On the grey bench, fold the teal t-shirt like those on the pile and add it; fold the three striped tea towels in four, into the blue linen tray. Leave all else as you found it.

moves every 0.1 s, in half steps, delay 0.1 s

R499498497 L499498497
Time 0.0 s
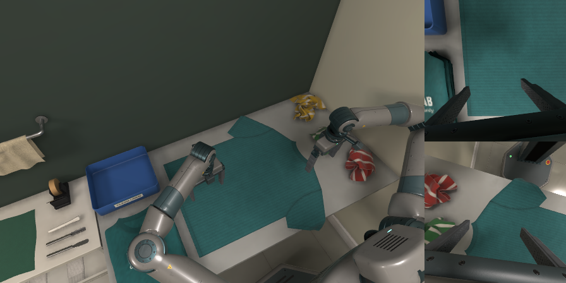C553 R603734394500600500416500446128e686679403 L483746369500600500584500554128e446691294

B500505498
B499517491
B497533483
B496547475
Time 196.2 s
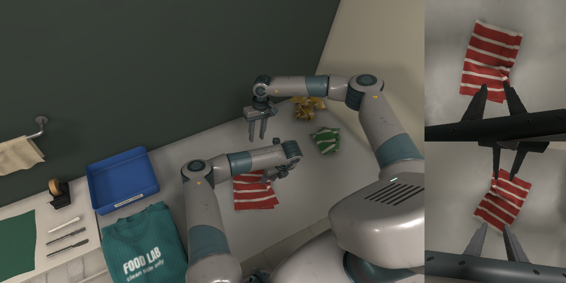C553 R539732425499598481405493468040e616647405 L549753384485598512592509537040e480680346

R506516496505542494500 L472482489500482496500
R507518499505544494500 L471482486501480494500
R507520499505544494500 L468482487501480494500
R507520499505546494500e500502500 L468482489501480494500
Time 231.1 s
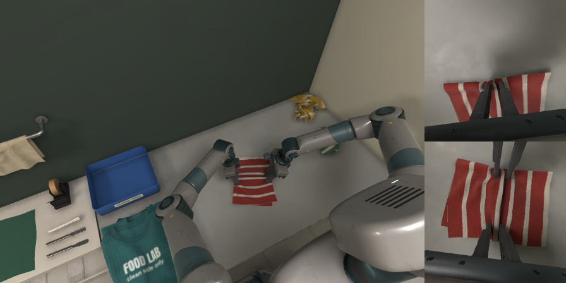C553 R553780400474597500500500600022e645673395 L518780400525597500500500600021e460702326

L498506495500500500493
L498504495
R501504498500500500493
R501504498501500498493 L497506496
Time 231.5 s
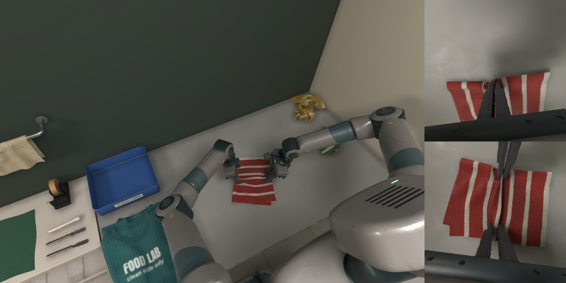C553 R553780400474597500500500600013e645673395 L518780400526597500500500600004e460702326

R501506498501500498493
R501506498501500498494
R501504498500500500494
R501504498500500500495
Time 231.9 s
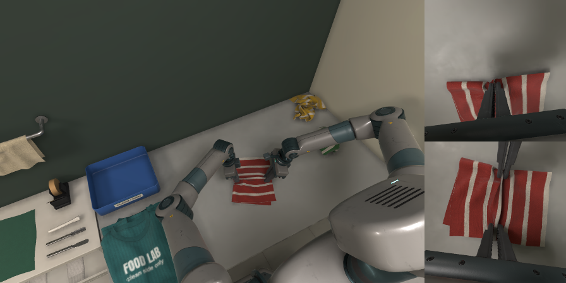C553 R553780400474597500500500600011e645673395 L518780400526597500500500600004e460702326

R501506498
hold
hold
hold
R501504498
hold
hold
R501506498
hold
hold
R501504498
hold
hold
R501506498
hold
hold
hold
R501504498
hold
hold
R501506498
hold
hold
hold
R501504498
hold
R501506498
hold
hold
R501504498
hold
hold
R501506498
hold
hold
hold
R501504498
hold
R501506498
hold
hold
R501504498
hold
hold
R501506498
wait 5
R501490498 L499492497
R501472498 L499474497
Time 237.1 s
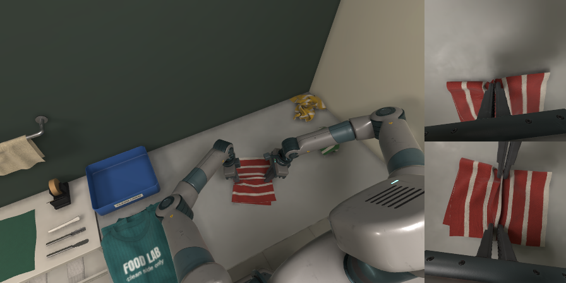C553 R553780400474597500500500600011e645674394 L518780400526597500500500600004e460702326

R499446497 L499448497
R498422495 L497422496501500498500
R498408495 L497406496503498499500
R495402496503498499500e509450509 L495402496504498500500
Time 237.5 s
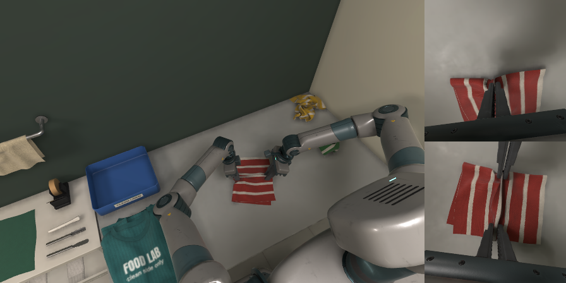C553 R553774401474597500500500600011e647670395 L518774400526597500500500600004e457700327

R492402498e504448511 L492402498504498500500
R488404501504496500500e499448511 L488404497504498500500
R482406500504496500500 L484406497504496500500
R479406503504496500500 L479406497504496500500
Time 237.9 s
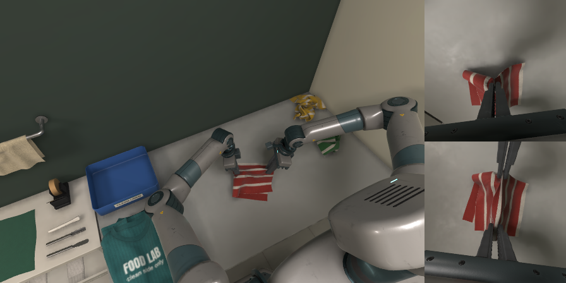C553 R552758400474597502499498600011e649662396 L517759400526597503499498600004e452694328

R472408503507494499500 L473408496507494499500
R463410505509490500500 L466410497509492500500
R451418506513488501500 L453418496511488501500
R439426507513486501500 L442426493513486501500
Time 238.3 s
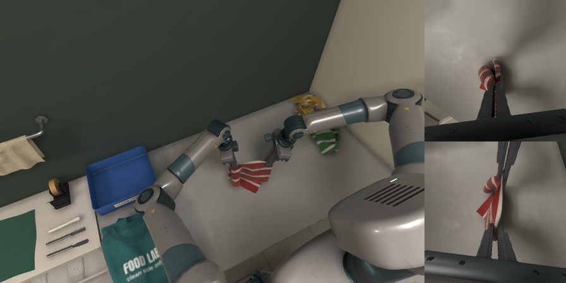C553 R548744401474596504496494600011e648655398 L514744400526596507495494600004e445688327

R430434509513486501500e441466523 L431436492513484501500
R423440508513484501500e432470523 L425440489513486501500
R418446510513486501500e425470523 L423446490513486501500
R415452511513486501500 L418452491511486501500e449488458
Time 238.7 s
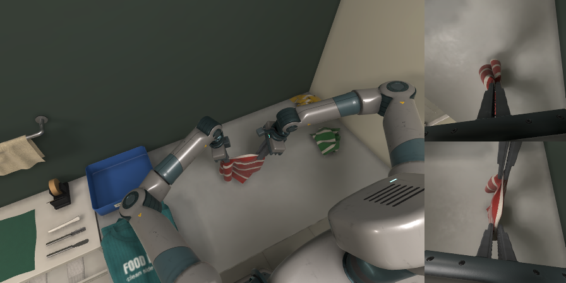C553 R538733403473596509488488598011e639650401 L504733399524596516487487598004e436684322

R413458510512486503500 L418458491510486502500
R411460511512486503500 L414462491510486502500
R410466513512486503500 L413466492512486503500
R409470515513486501500 L412470494513486501500
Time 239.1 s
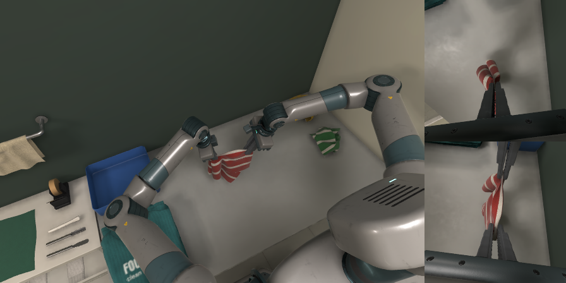C553 R524726405471595513480481596011e627646404 L490726398521595523480481596004e427681315

R409474515514486504500 L413474497513486501500
R408478517514488504500 L412478499512488503500
R407480519513488506500e415492502 L412480503511488505500
R407482520511488505500 L412482505511488505500
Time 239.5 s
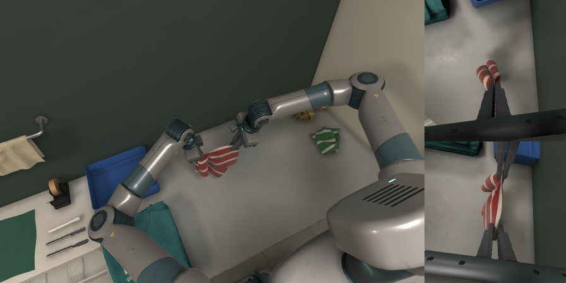C553 R510722408469594517473475593011e615645405 L476722398518593531473474593004e420679307

R408482523511488505500 L411484507511488505500
R408486521511490505500 L412486509511488505500
R408486523512490503500 L411488511511490505500
R409488524512490503500 L413488512511490505500
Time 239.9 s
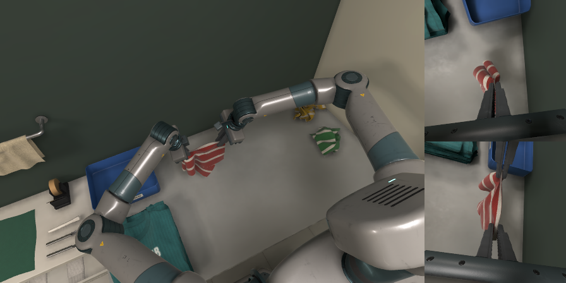C553 R494719412465592520468469589011e602643405 L462719399514592538468468589004e414677300

R409490526511490505500 L413490512512490503500
R411492525511490505500 L416492514510488502500
R424494522511492505500 L428494513510490502500
R441494517509492504500 L444494511507492503500
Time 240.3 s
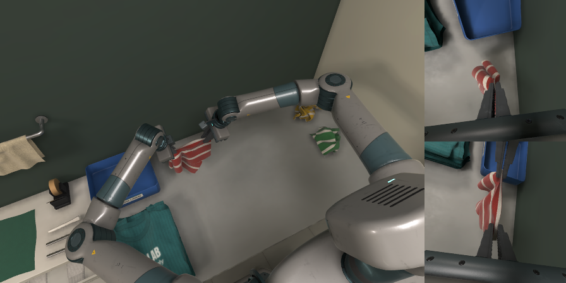C553 R479718416463590523464463586011e589644403 L447718402510589544464462585004e411676295

R464496510 L466494506
R485496504
L497496501
hold
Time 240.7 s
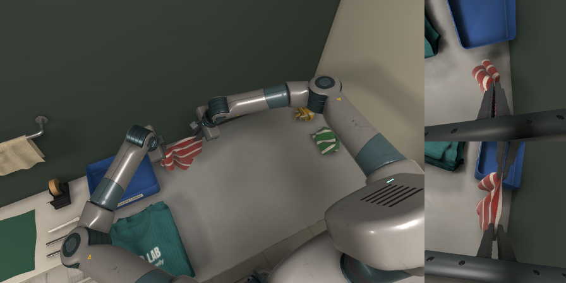C553 R471718418460588525461459583011e583645402 L440718403507588547461459583004e409676292

hold
hold
hold
hold
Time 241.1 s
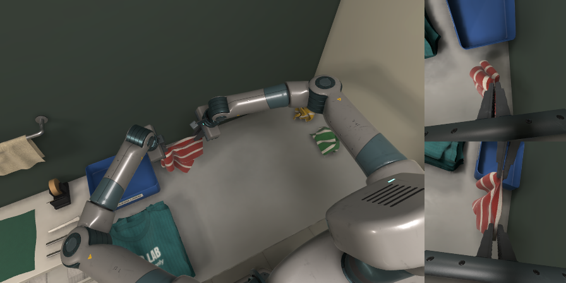C553 R471717418460588525461459583011e583645402 L440717403507588547461459583004e409676292

R507498499 L507498499
hold
hold
hold
